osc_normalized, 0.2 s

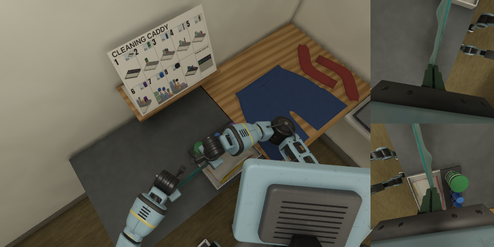R 475 -66 199, 0 0 -100, 100 1 0, 2. L 473 152 200, 0 0 -100, -100 1 0, 2. Base. Camera 339 174 1210, 32 -24 -92, -60 -80 0

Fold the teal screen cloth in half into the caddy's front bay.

[0.000, 0.000, 0.000, 0.000, 0.000, 0.000, 1.00, -0.001, 0.002, 0.000, 0.000, 0.000, 0.000, 1.00, -0.084, -0.140, 0.000]
